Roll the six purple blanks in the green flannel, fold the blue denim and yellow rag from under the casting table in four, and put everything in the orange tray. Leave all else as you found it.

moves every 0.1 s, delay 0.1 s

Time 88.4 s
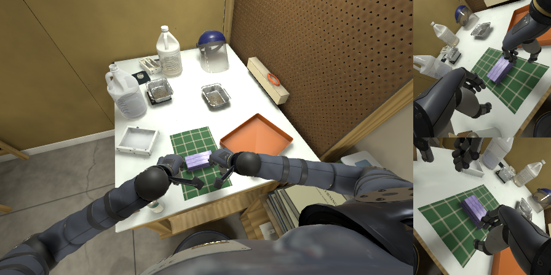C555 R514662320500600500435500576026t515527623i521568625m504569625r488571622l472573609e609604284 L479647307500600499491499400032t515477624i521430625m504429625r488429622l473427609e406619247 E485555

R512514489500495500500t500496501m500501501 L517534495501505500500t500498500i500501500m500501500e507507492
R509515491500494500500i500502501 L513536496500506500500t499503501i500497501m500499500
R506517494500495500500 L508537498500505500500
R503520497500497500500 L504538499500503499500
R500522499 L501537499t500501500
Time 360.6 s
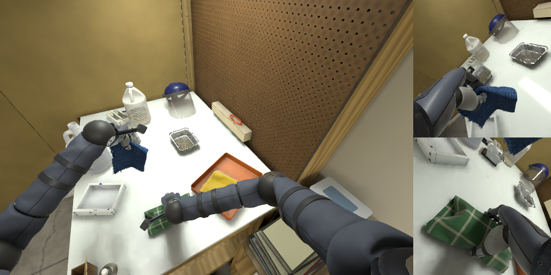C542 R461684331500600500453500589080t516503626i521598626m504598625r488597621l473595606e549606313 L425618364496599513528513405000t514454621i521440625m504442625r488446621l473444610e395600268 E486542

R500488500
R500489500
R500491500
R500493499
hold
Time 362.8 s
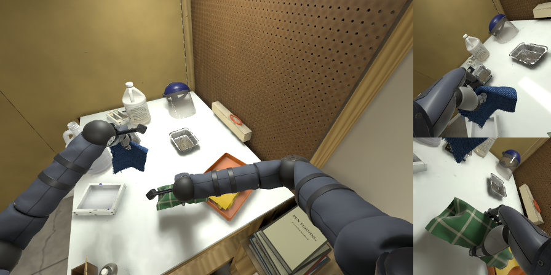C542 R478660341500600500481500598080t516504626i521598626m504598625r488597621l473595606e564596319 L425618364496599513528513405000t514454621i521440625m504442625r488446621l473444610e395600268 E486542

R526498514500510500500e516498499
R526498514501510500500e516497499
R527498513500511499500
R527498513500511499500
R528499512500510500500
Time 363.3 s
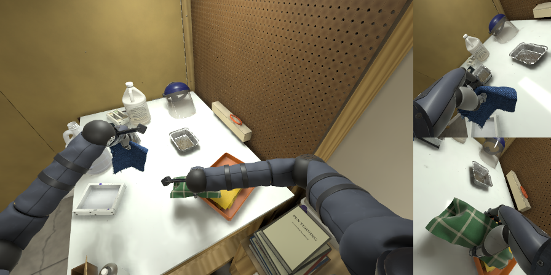C542 R492659349500600500501500600080t516504626i520598626m504598625r488597621l473595606e573595318 L425618364496599513528513405000t514454621i521440625m504442625r488446621l473444610e395600268 E486542

R528498512500510500500
R527498512500510500500e515495498
R527498513501510500500e514495498
R527498513501510500500e514496497
R527498513500510500500e513496497
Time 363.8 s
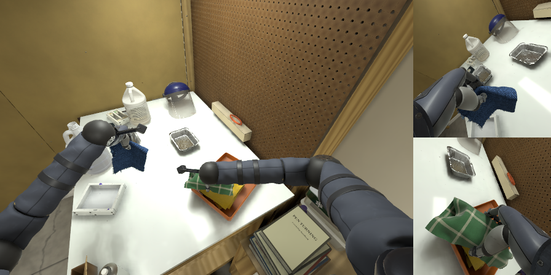C542 R507659356500600500519500598080t516504626i520598626m504598625r488597621l473595606e581593316 L425618364496599513528513405000t514454621i521440625m504442625r488446621l473444610e395600268 E486542

R527499513500511499500e512496497
R527499514500511499500e511497497
R525499514500510500500e510497497
R525498515500510500500e509496498
R523499517500510500500e505497499
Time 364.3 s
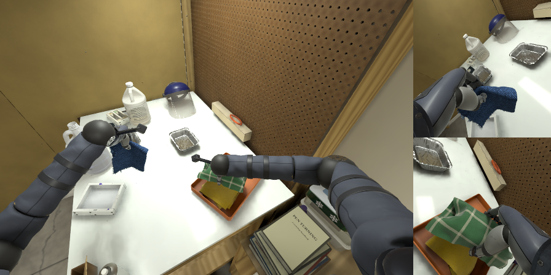C542 R521659364500600500538500593080t516504626i520598626m504598625r488597621l473595606e587592314 L425618364496599513528513405000t514454621i521440625m504442625r488446621l473444610e395600268 E486542

R522500520500510500500e502498500
R521502521500510500500e500498501
R519503522500510500500 L500500499
R517504522500510500500
R516505520500510500500
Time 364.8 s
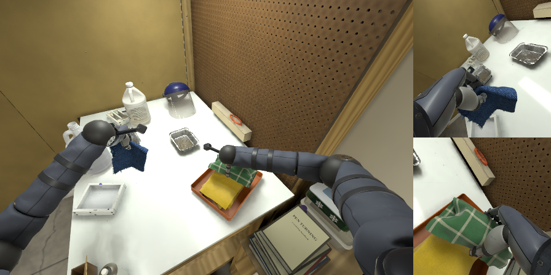C542 R532661375500600499554501584080t516504626i520598626m504598625r488597621l473595606e586591315 L425618364496599513528513405000t514454621i521440625m504442625r488446621l473444610e395600268 E486542

R515509517499509501500
R512513514499507501500
R509517510499504501500
R507519507499502501500
R504517504499501501500
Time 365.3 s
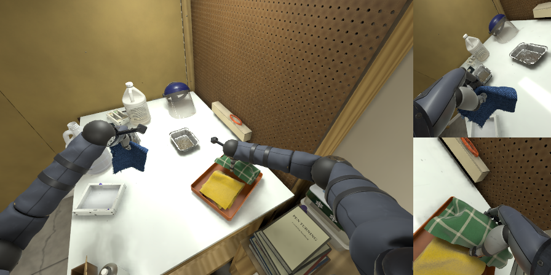C542 R539669383498600497565504576080t516504626i520598626m504598625r488597621l473595606e583594315 L425618364496599513528513405000t514454621i521440625m504442625r488446621l473444610e395600268 E486542

R502511502
R501505500
hold
hold
hold
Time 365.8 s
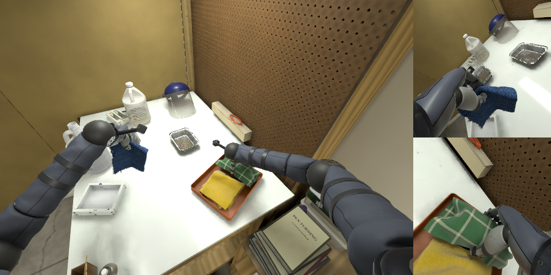C542 R540673384497600496565505576080t516504626i520598626m504598625r488597621l473595606e581596315 L425618364496599513528513405000t514454621i521440625m504442625r488446621l473444610e395600268 E486542

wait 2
R500499500
R499501500
R499503500
R500504499
R500504500e498499501
R500504500e498499501
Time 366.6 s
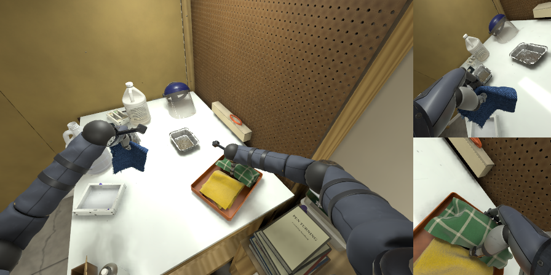C542 R540675384497600496565505576080t516504626i520598626m504598625r488597621l473595606e580596315 L425618364496599513528513405000t514454621i521440625m504442625r488446621l473444610e395600268 E486542

R500503500500501501500e498500501
R500504499
R499504499500500500500
R499504499
R500504500
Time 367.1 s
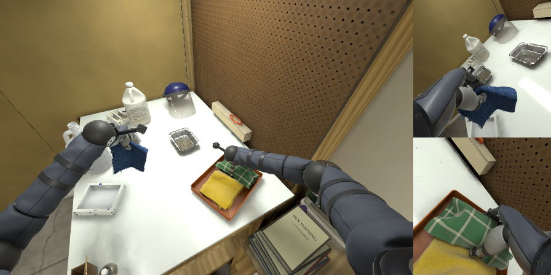C542 R540678384496600496565506576080t516504626i520598626m504598625r488597621l473595606e579597315 L425618364496599513528513405000t514454621i521440625m504442625r488446621l473444610e395600268 E486542

R500504500
R500504500
R500504499
R500504499
R499504499
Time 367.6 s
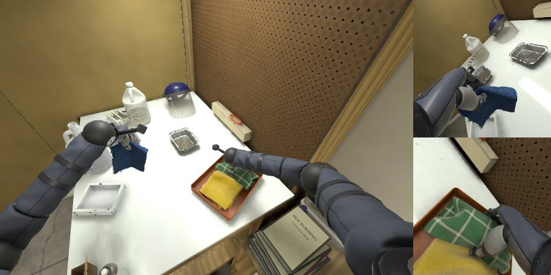C542 R540681384496600496565506576080t516504626i520598626m504598625r488597621l473595606e577599314 L425618364496599513528513405000t514454621i521440625m504442625r488446621l473444610e395600268 E486542

R499505499
R500505499
R500504499
R500502499
R500502499
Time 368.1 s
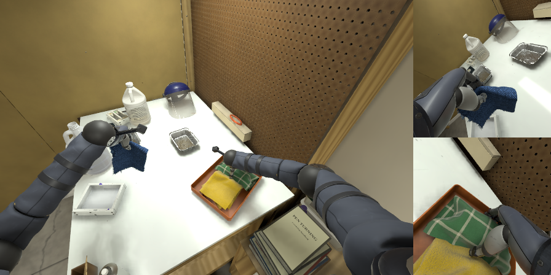C542 R540684384496600496565505576079t516504626i520598626m504598625r488597621l473595606e576600314 L425618364496599513528513405000t514454621i521440625m504442625r488446621l473444610e395600268 E486542

hold
hold
hold
R500499500500500500500
hold
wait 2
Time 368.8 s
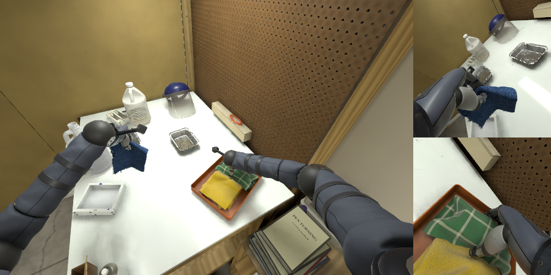C542 R539684384497600496565505576079t516504626i520598626m504598625r488597621l473595606e576600314 L425618364496599513528513405000t514454621i521440625m504442625r488446621l473444610e395600268 E486542

hold
R500498500
hold
R500499500
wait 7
R500500499t500525499i500485502m500493501
R499502499t500511500i500492501m500496500r500500501l500502499
R499502499t499494500i501501500m500502500r500504500l500505498
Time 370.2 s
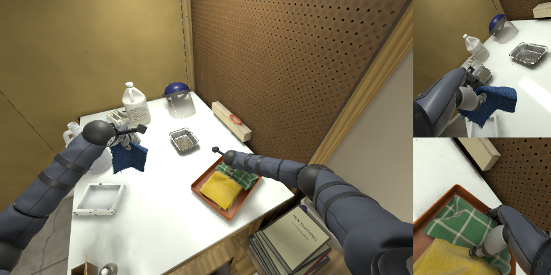C542 R539684384497600496565505576080t516503626i520598626m504598625r488598622l472596606e576600314 L425618364496599513528513405000t514454621i521440625m504442625r488446621l473444610e395600268 E486542

Rt500488499i501504500m500504500r500505500l500506498
R500501499t500488498
Rt500489497i500503499
Rt500491497i500502499m500502500r500503500l500502499
R500500499t500493498r500502500
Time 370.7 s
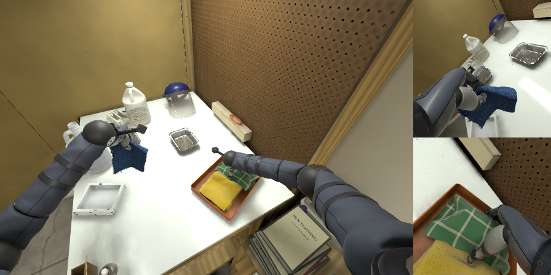C542 R539685384497600496565505576096t515489623i521602625m504602626r487603622l473600605e576600314 L425618364496599513528513405000t514454621i521440625m504442625r488446621l473444610e395600268 E486542

R499499499
hold
R500497500t501500500m500501500
R500495500t501501500
R500494500i500501500r500501500l500501500
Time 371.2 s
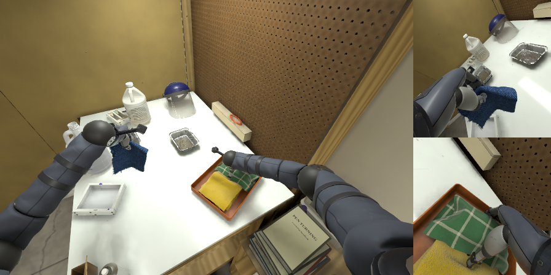C542 R539684383497600496565505576096t515486622i521603624m504604626r487604622l472602603e577600314 L425618364496599513528513405000t514454621i521440625m504442625r488446621l473444610e395600268 E486542

R500494500t500503501
R500493500m500501500
R500493500
R500490500
R500484500
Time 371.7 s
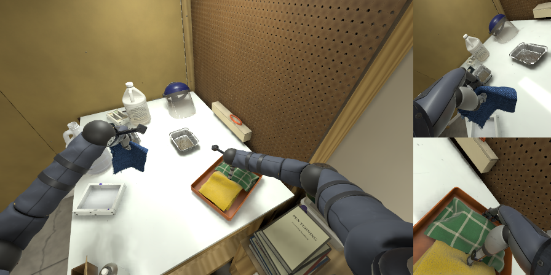C542 R539680384497600496565505576096t515489623i521605624m504605626r487605622l473602604e578598314 L425618364496599513528513405000t514454621i521440625m504442625r488446621l473444610e395600268 E486542

R500479500
R501478499
R500478499
R500478500
R500483500
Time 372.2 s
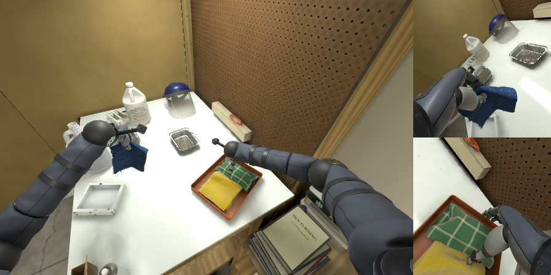C542 R539668383497600496565505576096t515489623i521605624m504605626r487605622l473602604e583594315 L425618364496599513528513405000t514454621i521440625m504442625r488446621l473444610e395600268 E486542

Re503493502
R500498500
hold
hold
R500493498500499500500
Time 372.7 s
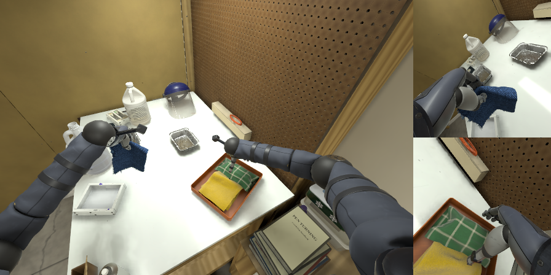C542 R539666384497600496565505576096t515489623i521605624m504605626r487605622l473602604e583593316 L425618364496599513528513405000t514454621i521440625m504442625r488446621l473444610e395600268 E486542

R500485496500498500500
R501476493500496500500
R502471490500494500500
R501468486501492500500
R501468481501490499500
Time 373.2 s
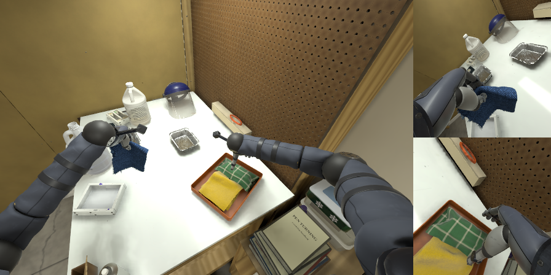C542 R540654379497600497558504581096t515489623i521605624m504605626r487605622l473602604e592588314 L425618364496599513528513405000t514454621i521440625m504442625r488446621l473444610e395600268 E486542

R501470478501487499500
R500473477500486500500e525483491
R499475474500485500500
R498476471500485500500
R497477469500485500500
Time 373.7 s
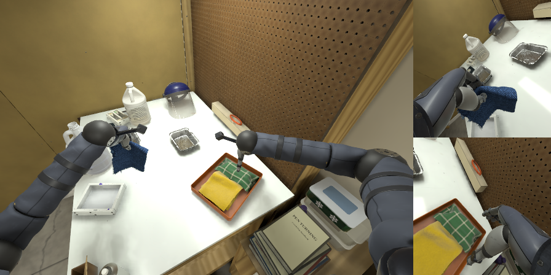C542 R540639366499600498536502593096t515489623i521605624m504605626r487605622l473602604e604580309 L425618364496599513528513405000t514454621i521440625m504442625r488446621l473444610e395600268 E486542

R497479467500485500500
R496481464500485500500
R495483462500486500500
R495486460500487500500
R495488460500487500500e514490488
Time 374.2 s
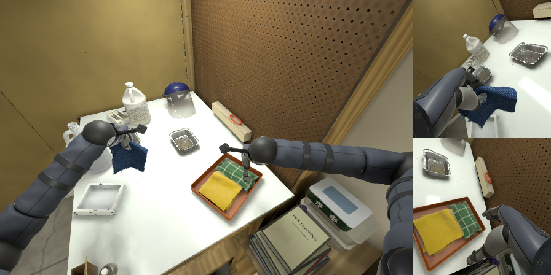C542 R537629347500600499510501600096t515489623i521605624m504605626r487605622l473602604e614575302 L425618364496599513528513405000t514454621i521440625m504442625r488446621l473444610e395600268 E486542

R495491463500488500500
R495494467500489500500
R496496474500492500500
R497498481500495500500
R499500490500497500500
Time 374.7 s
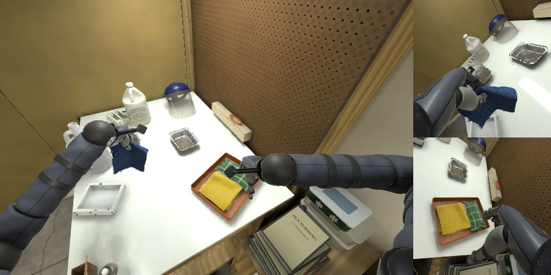C542 R535626331500600500492500600096t515489623i521605624m504605626r487605622l473602604e618573298 L425618364496599513528513405000t514454621i521440625m504442625r488446621l473444610e395600268 E486542

R500500497
hold
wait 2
B500500499
B500500490
B500500474
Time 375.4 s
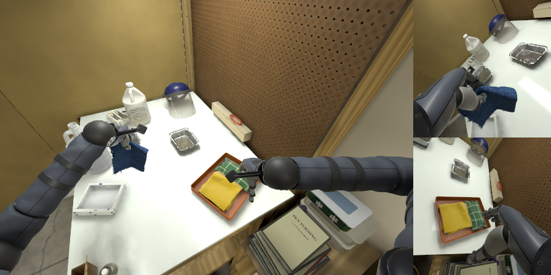C542 R535626330500600500491500600096t515489623i521605624m504605626r487605622l473602604e619573296 L425618364496599513528513405000t514454621i521440625m504442625r488446621l473444610e396600269 E486542

L502500501 B500500455
R503500500 B500500442
L504499501 B500500436
B500500437
L500499499 B500500444
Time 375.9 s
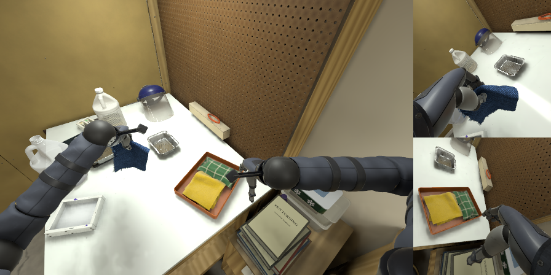C542 R535626330500600500491500600096t515489623i521605624m504605626r487605622l473602604e620573294 L425618365496599513528513405000t514454621i521440625m504442625r488446621l473444610e397600271 E486542

B500500458
B500500476
L497500499
R497500500 L497500499
hold
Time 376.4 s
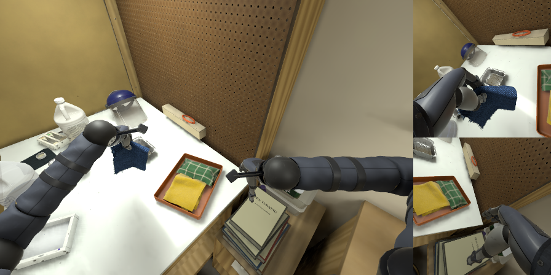C542 R535626330499600500491500600096t515489623i521605624m504605626r487605622l473602604e618573297 L425618365496599513529513405000t514454621i521440625m504442625r488446621l473444610e395600268 E486542

hold
hold
hold
hold
hold
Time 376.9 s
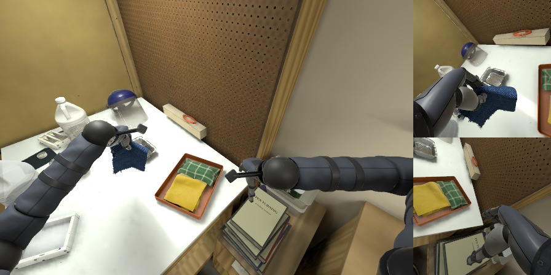C542 R535626330500600500491500600096t515489623i521605624m504605626r487605622l473602604e618573297 L425618364496599513528514405000t514454621i521440625m504442625r488446621l473444610e395600268 E486542

hold
hold
hold
hold
hold
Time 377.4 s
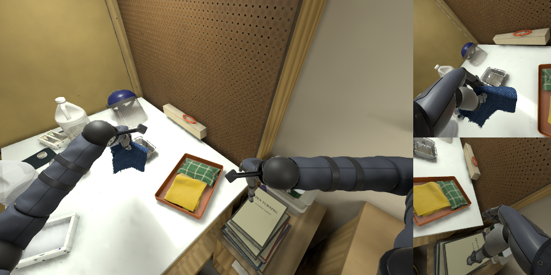C542 R535626330500600500491500600096t515489623i521605624m504605626r487605622l473602604e619573297 L425618364496599513528513405000t514454621i521440625m504442625r488446621l473444610e395600268 E486542

hold
hold
hold
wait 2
L504500500500501500500
L509500501501503500500
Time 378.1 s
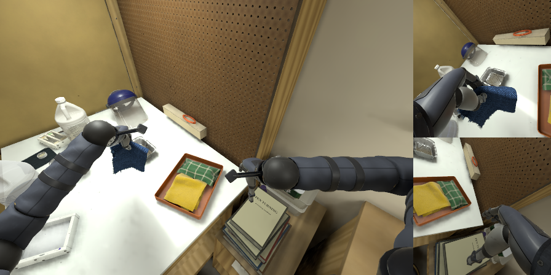C542 R535626330500600500491500600096t515489623i521605624m504605626r487605622l473602604e618573297 L425618364496599513528513405000t514454621i521440625m504442625r488446621l473444610e396600269 E486542

L515500502501505500500
L520500503501507500500
L524501503502508500500
L525502504502508500500
L526502504502509500500
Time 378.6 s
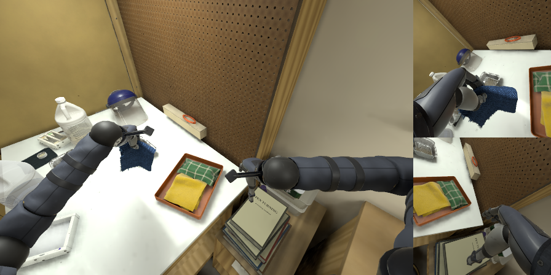C542 R535626330500600500491500600096t515489623i521605624m504605626r487605622l473602604e618573297 L435619366498599516517516403000t514454621i521440625m504442625r488446621l473444610e399601271 E486542

L526502505502509500500
L526503505502509500500
L525503506502509500500
L525503507502509500500
L525504507502509500500
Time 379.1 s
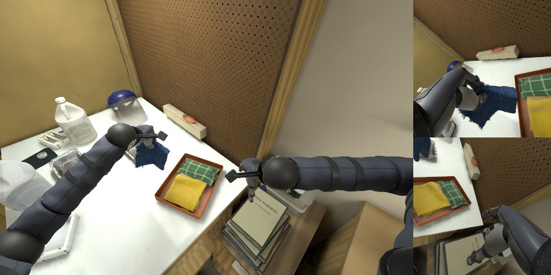C542 R535626330500600500491500600096t515489623i521605624m504605626r487605622l473602604e618573297 L449620369500598519501519402000t514454621i521440625m504442625r488446621l473444610e404603274 E486542

L525505507502510500500
L524505508502510500500
L524504508502509499500e509497508
L524505509502509499500
L524506509502510500500
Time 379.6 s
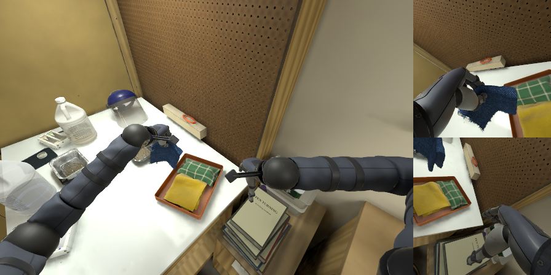C542 R535626330500600500491500600096t515489623i521605624m504605626r487605622l473602604e618573297 L462623374504597522484522404000t514454621i521440625m504442625r488446621l473444610e410602278 E486542

L523506510502510500500
L523505511502510499500
L522505512502509499500
L522506512502509499500
L521507513502509499500
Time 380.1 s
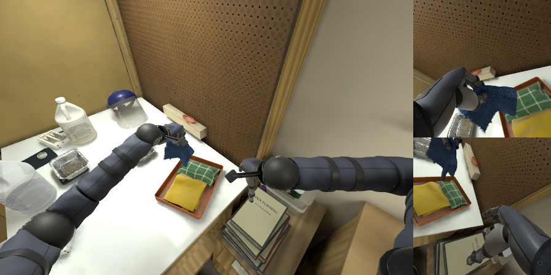C542 R535626330500600500491500600096t515489623i521605624m504605626r487605622l473602604e618573297 L475626380509597524467525409000t514454621i521440625m504442625r488446621l473444610e417601283 E486542

L520507514503508499500
L520507514503508499500
L520509513502508498500
L520510513502509498500
L520512513502510499500
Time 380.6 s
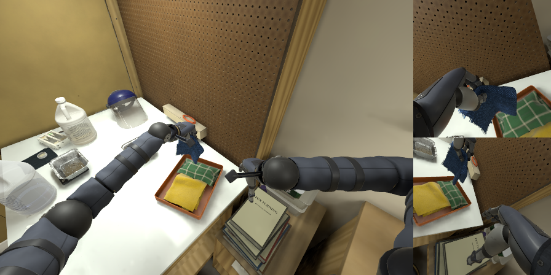C542 R535626330500600500491500600096t515489623i521605624m504605626r487605622l473602604e618573297 L486631387515595526454530416000t514454621i521440625m504442625r488446621l473444610e427598288 E486542

L518514511503510499500
L514517505504510498500
L509520500504509497500
L503523495505505497500
L498524490505501497500
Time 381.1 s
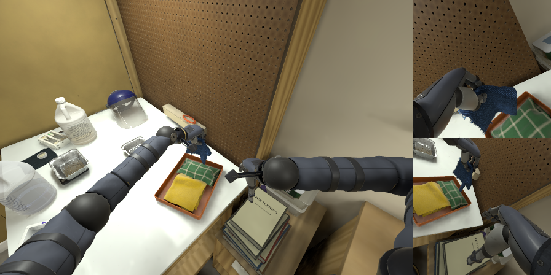C542 R535626330500600500491500600096t515489623i521605624m504605626r487605622l473602604e618573297 L494640391523593528441536427000t514454621i521440625m504442625r488446621l473444610e434600289 E486542

L496523486504500497500
L495520483504500497500
L493516480503500497500
L490512478502500498500
L488510477502500498500
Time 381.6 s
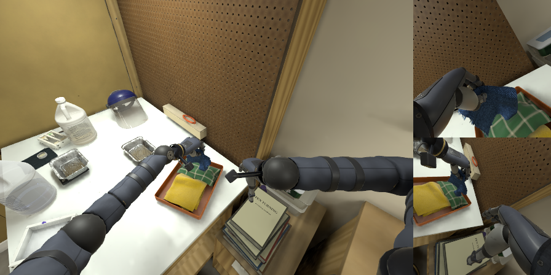C542 R535626330500600500491500600096t515489623i521605624m504605626r487605622l473602604e618573297 L492650383528590534443544430000t514454621i521440625m504442625r488446621l473444610e427611279 E486542

L488509477e478512481
L489510477501500499500
L490511478501501499500
L490513478501501498500
L490513479502500498500
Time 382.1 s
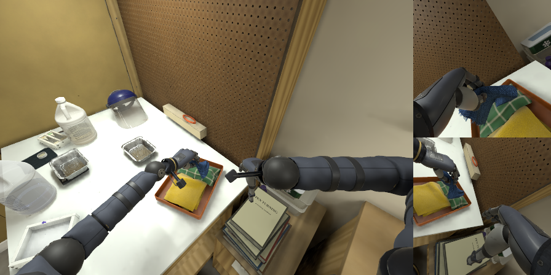C542 R535626330500600500491500600096t515489623i521605624m504605626r487605622l473602604e619573297 L486656371530588537444547432000t514454621i521440625m504442625r488446621l473444610e417617268 E486542

L490514479
L491514479501500499500
L492513481501500499500
L492513483501500499500
L494509487
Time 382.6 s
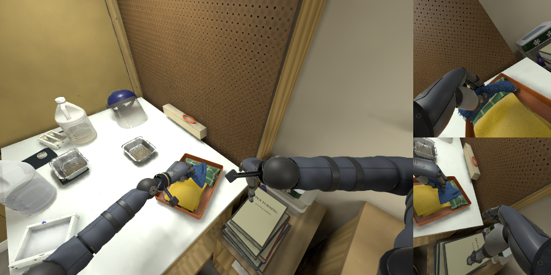C542 R535626330500600500491500600096t515489623i521605624m504605626r487605622l473602604e619573297 L481663360532586539446550433000t514454621i521440625m504442625r488446621l473444610e411621258 E486542

L496507491
L498504495
hold
hold
hold
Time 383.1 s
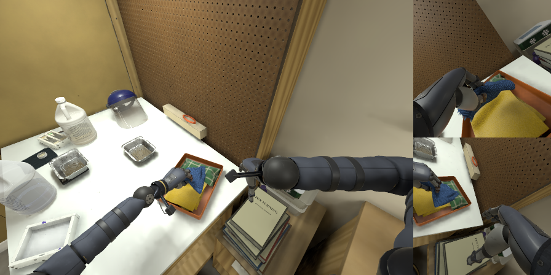C542 R535626330500600500491500600096t515489623i521605624m504605626r487605622l473602604e618573297 L480666357532586539446551433000t514454621i521440625m504442625r488446621l473444610e409621256 E486542

hold
L500499500501500500500
hold
L500500500
hold
hold
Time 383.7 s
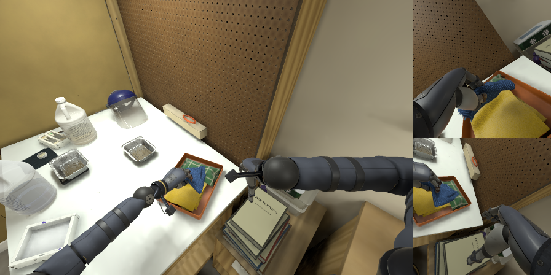C542 R535626330500600500491500600096t515489623i521605624m504605626r487605622l473602604e618573297 L480666357532586540446551434000t514454621i521440625m504442625r488446621l473444610e409621256 E486542

hold
hold
hold
Le492490508
Le486482514
Le486481515
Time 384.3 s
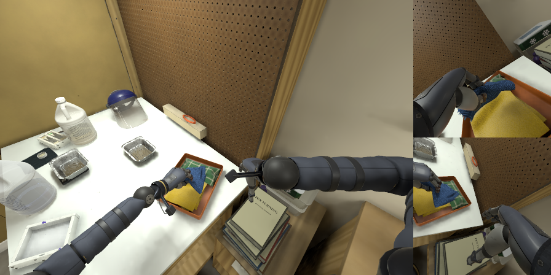C542 R535626330500600500491500600096t515489623i521605624m504605626r487605622l473602604e618573297 L480666357532586540446551434000t514454621i521440625m504442625r488446621l473444610e406617259 E486542

hold
Le493488510
hold
Le495490508
hold
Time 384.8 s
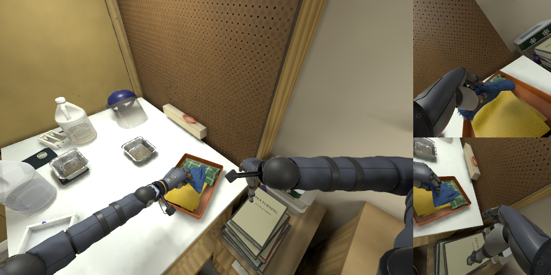C542 R535626330500600500491500600096t515489623i521605624m504605626r487605622l473602604e618573297 L480666357532586540446551434000t514454621i521440625m504442625r488446621l473444610e403612264 E486542

hold
Le498495505
hold
hold
Le498495504
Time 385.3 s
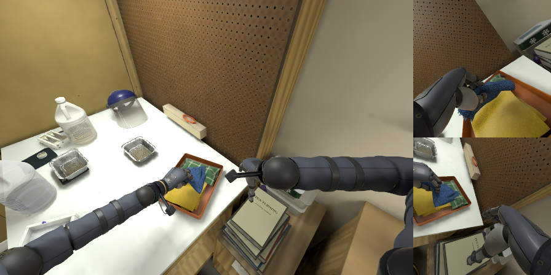C542 R535626330500600500491500600096t515489623i521605624m504605626r487605622l473602604e618573297 L480665357532586540446551434000t514454621i521440625m504442625r488446621l473444610e402609265 E486542

hold
hold
Le499496503
hold
hold
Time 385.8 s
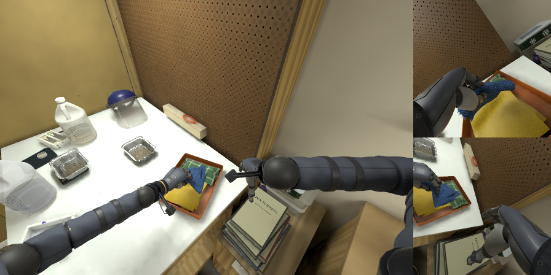C542 R535626330500600500491500600096t515489623i521605624m504605626r487605622l473602604e619573297 L480665357532586540446551434000t514454621i521440625m504442625r488446621l473444610e401607267 E486542

hold
hold
hold
L499502499500501499500
L499504497501502498500
L498507495502502498500
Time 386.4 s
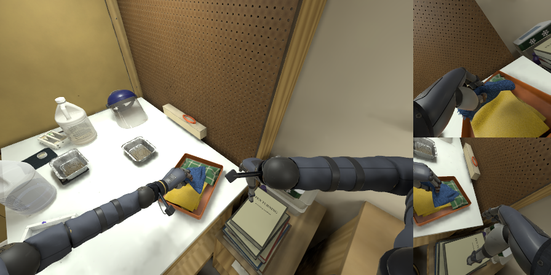C542 R535626330500600500491500600096t515489623i521605624m504605626r487605622l473602604e618573297 L480666356534585540445552435000t514454621i521440626m504442625r488446621l473444610e401608266 E486542

L497510493503503497500
L496512492503503497500
L496513491504503497500e508520481
L496512490504504496500e509519481
L496513489503504496500e508515484
